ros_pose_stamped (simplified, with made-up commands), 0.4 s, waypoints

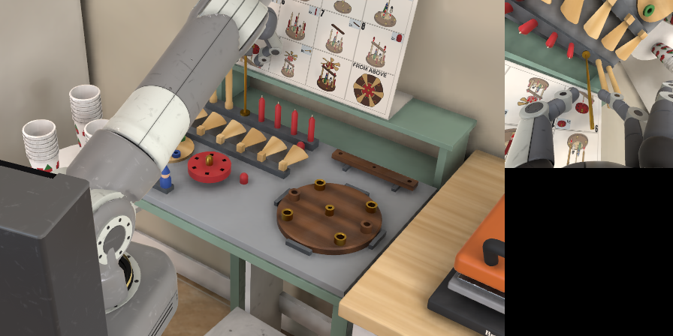R 891 80 190, 37 19 -91, -29 95 9, 33, tips 0 -30 176, 30 123 159, 0 27 178, -30 123 158. Camera -658 -502 1095, 76 28 -59, 35 -94 2
pose: {position: {x: 0.8915, y: 0.0797, z: 0.1901}, orientation: {x: -0.135, y: 0.968, z: 0.072, w: 0.200}}
gripper: {position: 0.0329}
thumb: {thumb_x: 0.0000, thumb_y: -0.0296, thumb_z: 0.1755}
index: {index_x: 0.0303, index_y: 0.1229, index_z: 0.1586}
middle: {middle_x: 0.0000, middle_y: 0.0267, middle_z: 0.1783}
ring: {ring_x: -0.0303, ring_y: 0.1234, ring_z: 0.1583}

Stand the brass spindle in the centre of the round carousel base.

pose: {position: {x: 0.8894, y: 0.0818, z: 0.1548}, orientation: {x: -0.135, y: 0.969, z: 0.070, w: 0.197}}
gripper: {position: 0.0220}
thumb: {thumb_x: 0.0000, thumb_y: -0.0240, thumb_z: 0.1757}
index: {index_x: 0.0303, index_y: 0.1258, index_z: 0.1559}
middle: {middle_x: 0.0000, middle_y: 0.0207, middle_z: 0.1783}
ring: {ring_x: -0.0303, ring_y: 0.1246, ring_z: 0.1566}
